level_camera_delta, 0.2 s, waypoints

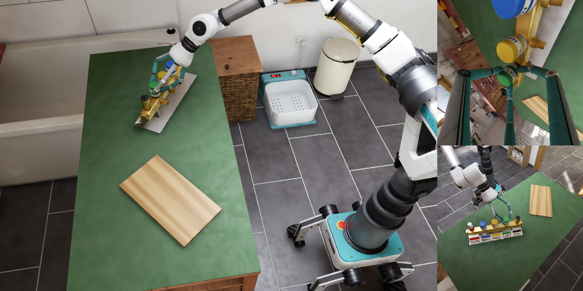R -243 903 919, -63 75 -19, 62 34 -71, 35, tips 0 -25 199, 20 10 199, -21 11 199. Base. Camera 1891, -1 81 59, 100 1 0

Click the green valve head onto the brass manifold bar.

R500507500500500500485t499521494i486490495m522478489 B500500500
